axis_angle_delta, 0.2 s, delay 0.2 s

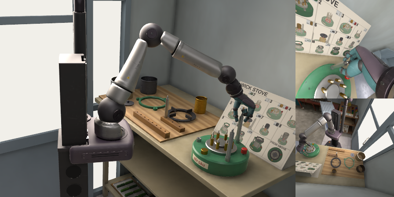R 637 -48 190, -3 0 -100, 99 -11 -3, 13, tips 15 27 124, 16 66 125, 7 43 73, -10 40 65, -22 40 58. Base. Camera -98 -1204 776, 23 90 -37, 97 -22 6

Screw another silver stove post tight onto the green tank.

position: 0.2 0.1 0.6; rotation: 0.02 -0.03 1.00 58.8; gripper: 1.3; thumb: 0.0 0.0 0.0; index: 0.0 0.0 0.0; middle: -0.1 0.1 0.1; ring: 0.0 0.0 0.1; little: 0.0 -0.1 0.1
base: 0.0 0.0 0.0
